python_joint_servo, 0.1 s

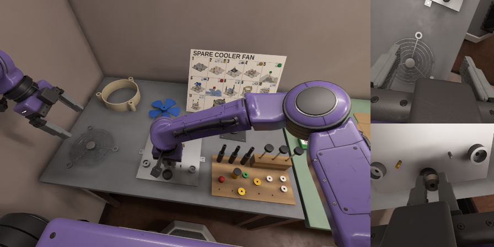R joints 103 -5 63 95 -57 -73 112, 365 100 79, -1 -1 -100, 2 -100 1, 21. L joints 151 104 49 116 -27 -127 -12, 382 396 273, 6 -37 -93, -99 -17 1, 94. Torso joints 775. Base. Head 8 54. Camera 123 10 681, 58 8 -81, 13 -99 0
right.servo_j([1.803, -0.082, 1.093, 1.649, -0.987, -1.266, 1.948])
right.gripper.move(0.021)
left.servo_j([2.634, 1.810, 0.857, 2.024, -0.475, -2.224, -0.214])
left.gripper.move(0.094)
torso.move(0.775)
base.move(0.000, 0.000, 0.000)
head.move(0.134, 0.942)

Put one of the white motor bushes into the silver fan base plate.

right.servo_j([1.734, -0.233, 1.110, 1.410, -0.942, -1.309, 1.910])
right.gripper.move(0.013)
left.servo_j([2.634, 1.808, 0.859, 2.024, -0.472, -2.224, -0.212])
